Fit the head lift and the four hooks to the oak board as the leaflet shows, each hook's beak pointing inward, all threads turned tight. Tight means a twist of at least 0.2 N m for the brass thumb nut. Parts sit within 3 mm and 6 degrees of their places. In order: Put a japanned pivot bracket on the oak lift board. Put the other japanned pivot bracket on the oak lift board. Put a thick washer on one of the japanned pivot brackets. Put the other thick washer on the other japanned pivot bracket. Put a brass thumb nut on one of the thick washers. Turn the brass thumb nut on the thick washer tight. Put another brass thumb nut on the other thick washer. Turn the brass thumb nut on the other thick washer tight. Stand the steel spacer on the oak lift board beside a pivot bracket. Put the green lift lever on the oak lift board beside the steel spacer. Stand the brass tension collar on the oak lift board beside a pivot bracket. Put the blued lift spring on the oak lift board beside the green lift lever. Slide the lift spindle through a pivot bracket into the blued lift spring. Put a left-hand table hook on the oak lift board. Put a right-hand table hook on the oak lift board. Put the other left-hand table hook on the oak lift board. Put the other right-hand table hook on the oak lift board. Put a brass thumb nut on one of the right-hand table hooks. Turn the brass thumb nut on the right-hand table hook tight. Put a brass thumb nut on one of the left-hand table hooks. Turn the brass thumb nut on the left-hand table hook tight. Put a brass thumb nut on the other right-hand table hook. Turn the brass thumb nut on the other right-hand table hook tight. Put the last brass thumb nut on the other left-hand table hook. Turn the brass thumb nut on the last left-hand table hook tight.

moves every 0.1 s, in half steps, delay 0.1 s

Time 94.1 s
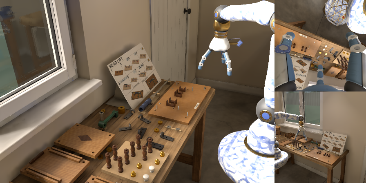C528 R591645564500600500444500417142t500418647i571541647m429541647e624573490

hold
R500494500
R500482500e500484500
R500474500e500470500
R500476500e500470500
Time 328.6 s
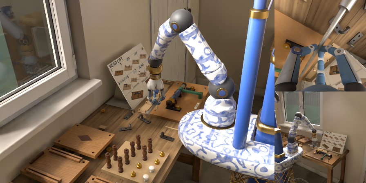C528 R517705586500600501412499547004t500483646i506504643m496505645e544580539

R486506399
R490520422
R496530454
R499536477
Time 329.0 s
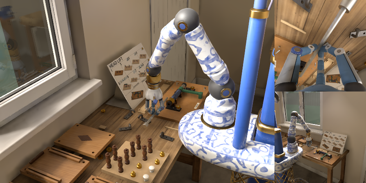C528 R514707564500600501412499547004t500483646i506504643m496505645e546578528

R499530493
R500520500
hold
R501500502
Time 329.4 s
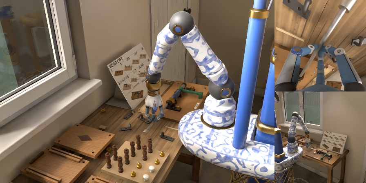C528 R514714561500600501412500547004t500483646i506504643m496505645e541581529

hold
hold
hold
R501498502498500501500
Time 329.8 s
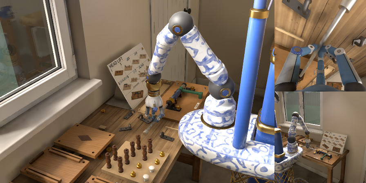C528 R514714561500600501412500547004t500483646i506504643m496505645e541581529

hold
R504500502496500501500
R508500504496500501500
R508500506
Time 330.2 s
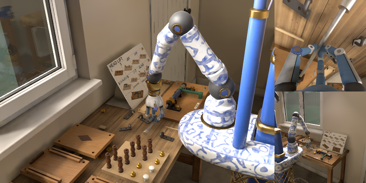C528 R515714561499600499412500547004t500483646i506504643m496505645e542581531

R506498508498500501500
R506498510
R506498510
R505498509
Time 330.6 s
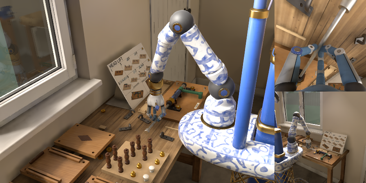C528 R516715564498600498412500547004t500483646i506504643m496505645e542581533

R506498510
R506498510
R506498510
R505498509
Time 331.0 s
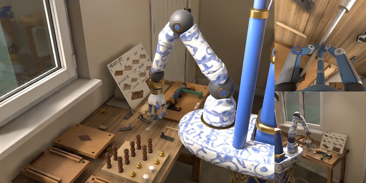C528 R518715566498600498412500547004t500483646i506504643m496505645e543581535

R506498510
R506498510
R505498509
R504498507
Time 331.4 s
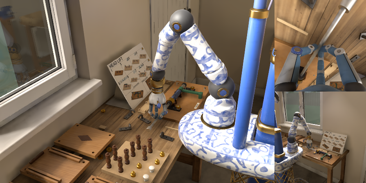C528 R519714568498600498412500547004t500483646i506504643m496505645e543581536

R502498506
hold
hold
hold
R504498505
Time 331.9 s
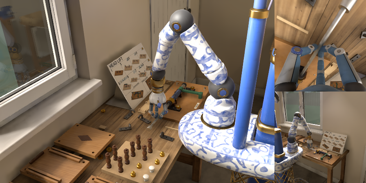C528 R519715569498600498412500547004t500483646i506504643m496505645e543581537

R506498510
R511496519
R515496527
R517498533
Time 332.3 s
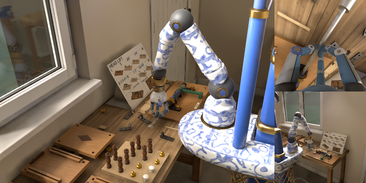C528 R521714572498600497412500547004t500483646i506504643m496505645e543581539

R520498536
R520498536
R520498536
R518498537
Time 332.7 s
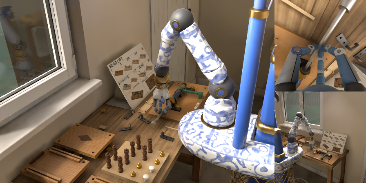C528 R525714580498600497412500547004t500483646i506504643m496505645e544581543

R521498537
R521498537
R520498536
R517498533
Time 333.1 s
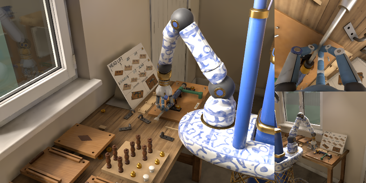C528 R529714588498600497412500547004t500483646i506504643m496505645e545582549

R516496531e497506513
R512496521
R507498512
R504498507
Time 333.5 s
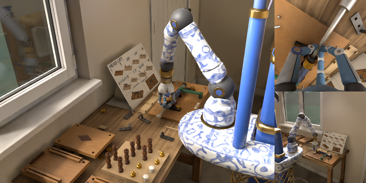C528 R532714593498600497412500547004t500483646i506504643m496505645e545583552

hold
hold
hold
R502500499t500523487i478486482m524484478
Rt500514493i489493492m512491490
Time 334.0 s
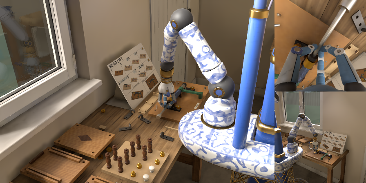C528 R532714594498600497412500547004t500483646i506504643m496505645e545583552

Rt500504499i503501501m496500499
Rt500500501i509504503m490503501
Rm490503502
Ri507502502m491502502
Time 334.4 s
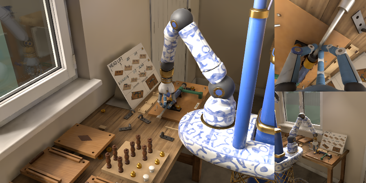C528 R533714594498600497412500547012t500482647i511507645m490508645e545583552

Rt500496499i507503501m489504501
R502500499t500495499m493503500
Rm497502500
hold
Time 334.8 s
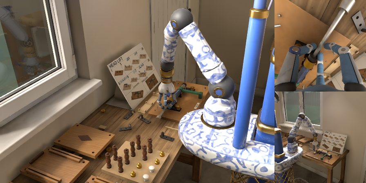C528 R533714594498600497412500547027t500478646i518510647m481511646e545583552

hold
hold
R502490499m499499500
R499478496500498500500t500501500
R492462481500490500500
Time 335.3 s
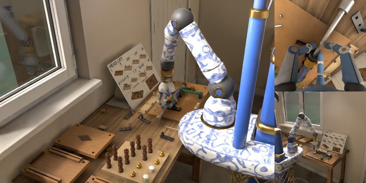C528 R533713594498600497412500547028t500477646i519511647m481511647e546583552

R485452463502480499500
R470458436503464500500m501500500
R457472414503452500500t500496500i503502500m498502500
R455498409503450497500t500495500i504503500m496503500
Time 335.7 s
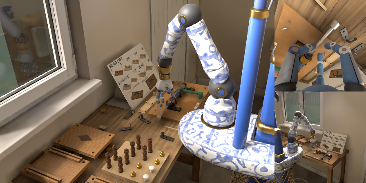C528 R528704583498600499404499528028t500478646i519511647m480511647e552577542

R460520418503454497500
R472526442502468499500
R486522468500482500500
R494512487498492501500
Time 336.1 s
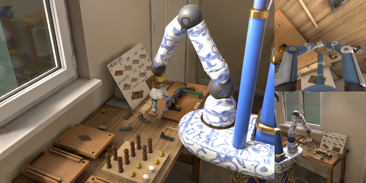C528 R520707568500600501400500499037t500474646i523514647m477514647e551576535

hold
hold
R501500502
R500502503
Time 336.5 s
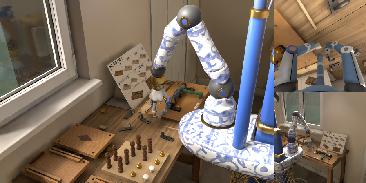C528 R520708567500600500400500496038t500474646i523514647m476514647e550576535

R498506501
R497512503
R497522503
R497528503
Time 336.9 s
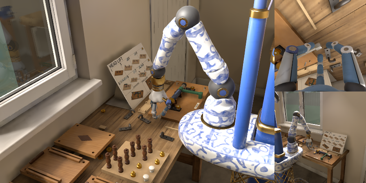C528 R520711567500600500400500497038t500474646i523514647m476514647e549577536

R500526503
R500518500
R500508500
hold
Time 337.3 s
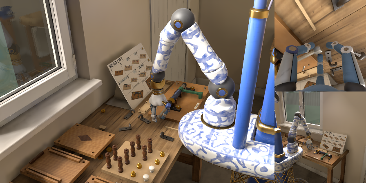C528 R519716567500600500400500497038t500474646i523514647m476514647e544580539

hold
Rt500502501i497498500m502499500
Rt500507501i493495500m507496500
Rt500512500i489494500m510494500
Rt500512500i490494500m511494500
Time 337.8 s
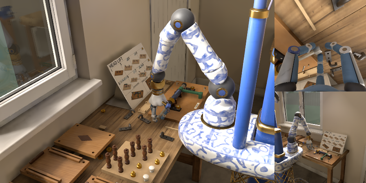C528 R519716567500600500400500497029t500478647i519511647m480512647e544580539

Rt500502498i498499498m502498498
Rt500504496i497498496m506495495
Rt500507495i495497495m510492493
hold
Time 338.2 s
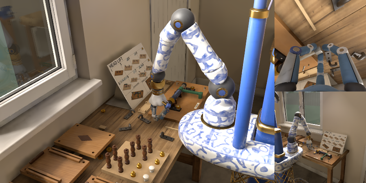C528 R520716567500600500400500497020t500480646i512507644m482511647e544580539

Rt500509497i495497498m510492495
Ri496498499
hold
Rt500506498i499500500m507493497
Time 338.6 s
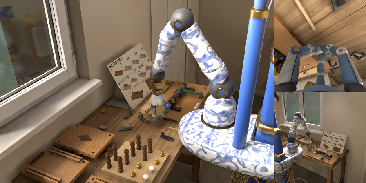C528 R519716567500600500400500497018t500481647i510506644m482512647e544580539

hold
Rm507493496
R503498503
R505494506
R507492512
R510492515
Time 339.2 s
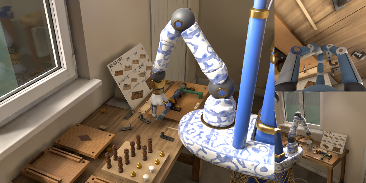C528 R520715568500600500400500496018t500481647i510506644m483511647e545580540

R511494519i499499499m506492496
R512496521t500507497i498499498m507491496
R511498519i496498497m508490495
R506498513t500508496m509490495e497502500
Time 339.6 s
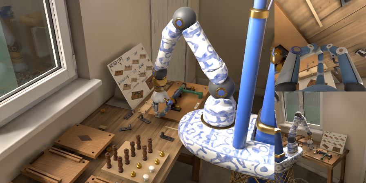C528 R523714572500600500400500497018t500481647i510506643m483511646e546579542

hold
R501500502
hold
hold
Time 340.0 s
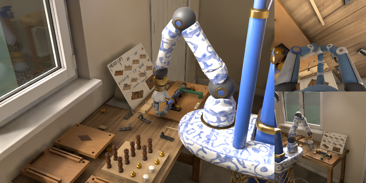C528 R523714574500600500400500497018t500481646i509506643m483511646e546579542

hold
hold
Rm509489495
hold
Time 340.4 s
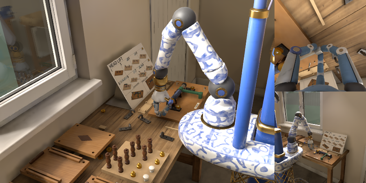C528 R523714574500600500400500497018t500481646i509506643m483511646e546579542

R501500504
R502502509
R504502507
R504500507
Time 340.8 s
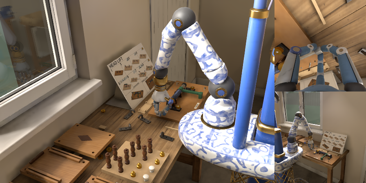C528 R523714575500600500400500496018t500481646i509506643m483511647e546580542

hold
hold
R501498502
R503500500
hold
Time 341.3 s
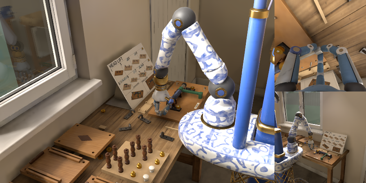C528 R524714576500600500400500497018t500481646i509506643m483511647e546580543

Rt500509496i497499499m508489494
R498500501
hold
hold
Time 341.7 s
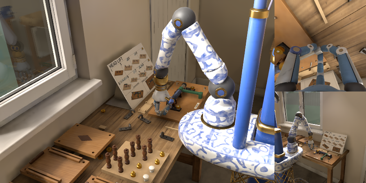C528 R524714576500600500400500496018t500481646i509506643m483511646e546580543

hold
R501498502
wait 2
R503500500
hold
R501500502
hold
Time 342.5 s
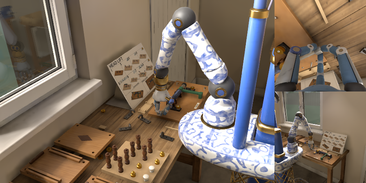C528 R524714576500600500400500496018t500481646i509506643m482511646e546580543

R500500503
R502500506
R506498508
R508498509
R505500509
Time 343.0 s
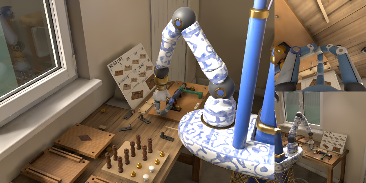C528 R525714577500600500400500496018t500481646i509506643m482511646e546580544

R505500509
R506498510
R506498510
R505500509
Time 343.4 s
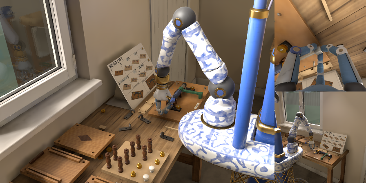C528 R526714579500600500400500496018t500481646i509506643m482511646e547580546

R505500509
R506498510
R506498510
R503500510
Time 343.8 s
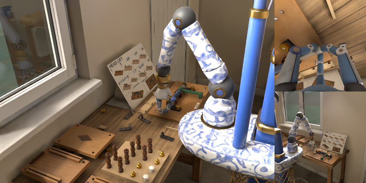C528 R527714581500600500400500496018t500481646i509506643m482511646e547580547

R502498506
Rt500508497
hold
R501500502
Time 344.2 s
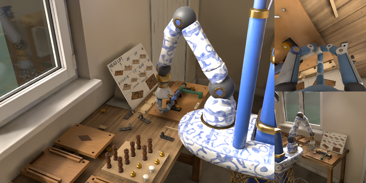C528 R528714583500600500400500496018t500481646i509506643m482511646e547580548

hold
R501500502
hold
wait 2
R500498503
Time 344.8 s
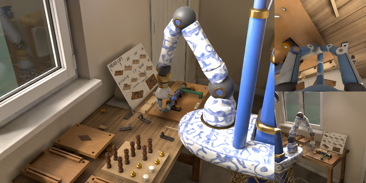C528 R528714583500600500400500496018t500481647i509506643m482510646e547580548

Rt499509496m508489495
R501498502
hold
R503500500
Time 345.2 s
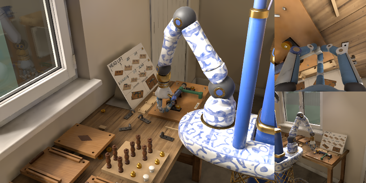C528 R528714583500600500400500496018t500481647i509506643m482510646e547580548

R504500505
R505498509
R506498510
R505500509
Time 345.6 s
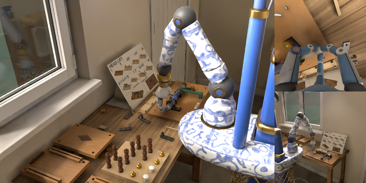C528 R529714584500600500400500496018t500481647i509506643m482510646e548580549

R505500509
R506498510
R506498510
R505498509
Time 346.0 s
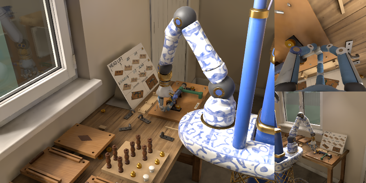C528 R530714587500600500400500496018t500481647i509506643m482510646e548581550

R503498510
R505500512
R506500510
R505498509
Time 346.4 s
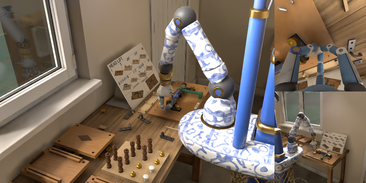C528 R531714589500600500400500496018t500481647i509506643m482511646e548581551

hold
hold
hold
hold
R503498503
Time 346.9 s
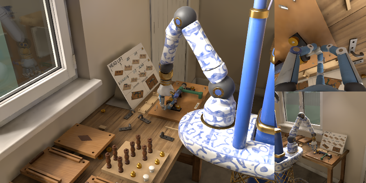C528 R532714590500600500400500496018t500481647i509506643m482510646e549581552

R505498509
R506500510
R505500509
R505498509
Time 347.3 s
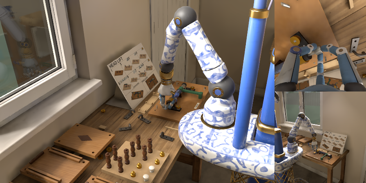C528 R533714591500600500400500496018t500481647i509506643m482510646e549581553

R506498510
hold
R503498503
hold
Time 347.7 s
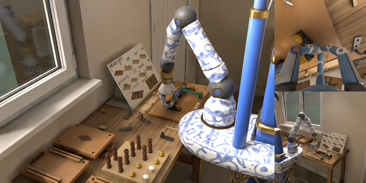C528 R533714593500600500400500496018t500481647i509506643m482510646e549581554

hold
R500500503
hold
R501498502
R503498503
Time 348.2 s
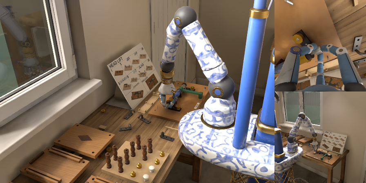C528 R534714593500600500400500496018t500481647i509506643m482510646e549581554

R504498505
R505498509
R506500510
R505500509
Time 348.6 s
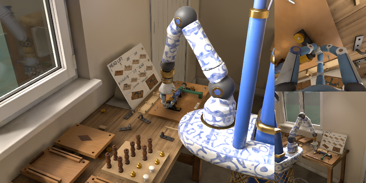C528 R534714594500600500400500496018t500481647i509506643m482510646e550581555

R504498507
hold
R503498503
R503500503
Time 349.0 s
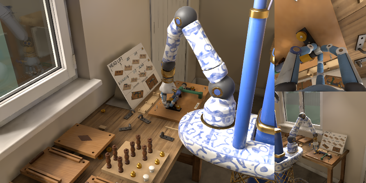C528 R535714596500600500400500496018t500481647i509506643m482510646e550582556

hold
hold
R500498500
Rt500505498i498499499m505493497
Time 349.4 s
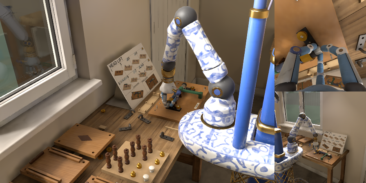C528 R535714596500600500400500496018t500480647i509506643m482511646e550582556

Rt500501500i499500500m501498500
Rt500499500i501500500m499500500
Rt500499500i501501500m499501500
Rt500498500i502501500m498501500
Rt500498499i503502500m498501499
Rt500497499m498501499
Rm498500500
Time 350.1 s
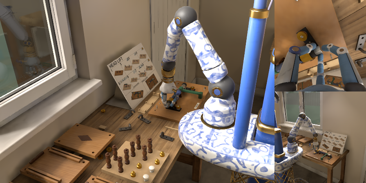C528 R535714596500600500400500497023t500478647i511507643m480512647e550582556

Rt500498500m499500500
Rm501499500
hold
Rt500501500
hold
R500498500
R500492500
R499480498500498500500
